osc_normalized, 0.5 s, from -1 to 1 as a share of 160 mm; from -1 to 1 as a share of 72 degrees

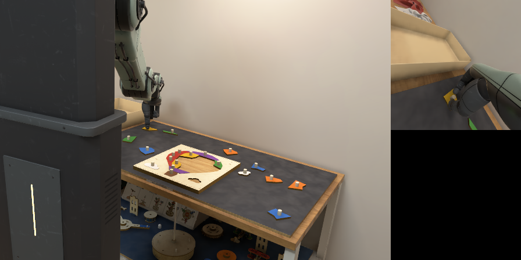R 815 284 35, 0 0 -100, 92 40 0, 8, tips 19 37 148, 21 76 150, 8 52 89, -13 48 80. Base. Camera -655 -477 579, 89 32 -32, 36 -93 8

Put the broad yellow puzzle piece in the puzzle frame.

[-0.002, 0.003, -0.003, 0.000, 0.000, 0.000, 0.95, 0.001, 0.020, 0.000, 0.001, -0.020, 0.000, 0.000, 0.000, 0.000, 0.000, 0.000, 0.000, 0.000, 0.000, 0.000]
